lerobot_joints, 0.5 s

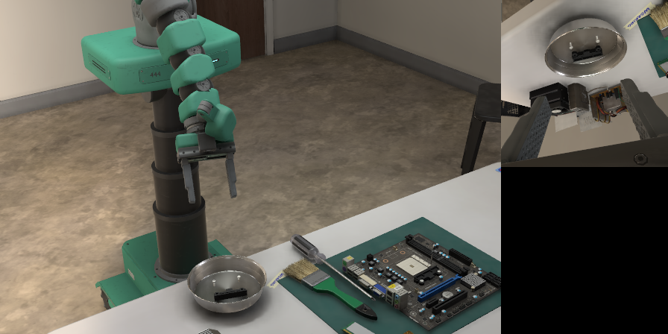R joints -2 16 27 25 34 -7 -72, 687 -223 164, 61 -22 -76, 32 95 -1, 70. Torso joints 392. Camera 1759 -755 846, -77 44 -46, 52 85 -4
{"j1.pos": -1.8, "j2.pos": 15.7, "j3.pos": 27.3, "j4.pos": 24.6, "j5.pos": 33.7, "j6.pos": -6.8, "j7.pos": -72.3, "grip.pos": 63, "t1.pos": 392.1}

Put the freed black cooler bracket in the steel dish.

{"j1.pos": -0.7, "j2.pos": 15.6, "j3.pos": 26.5, "j4.pos": 24.9, "j5.pos": 34.9, "j6.pos": -6.9, "j7.pos": -72.4, "grip.pos": 63, "t1.pos": 392.1}
